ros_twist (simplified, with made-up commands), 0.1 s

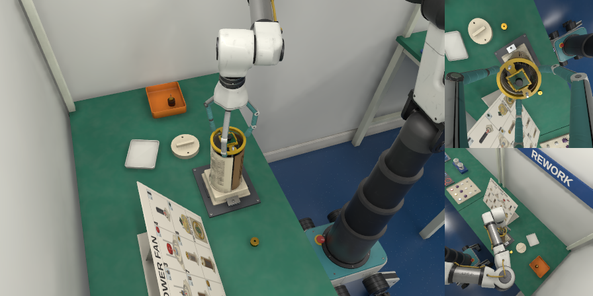R 482 -169 237, 0 0 -100, -54 84 0, 92, tips 0 -52 199, 46 26 199, -45 26 200. Base. Camera 701 428 979, -20 -60 -78, -96 29 3

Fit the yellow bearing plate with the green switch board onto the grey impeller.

twist: {linear: {x: 0.000, y: -0.001, z: -0.027}, angular: {x: 0.00, y: 0.00, z: 0.00}}
gripper: {position: 0.077}
thumb: {thumb_x: 0.000, thumb_y: 0.000, thumb_z: 0.000}
index: {index_x: 0.000, index_y: 0.000, index_z: 0.000}
middle: {middle_x: 0.000, middle_y: 0.000, middle_z: 0.000}
cmd_vel: {linear: {x: 0.000, y: 0.000}, angular: {z: 0.00}}
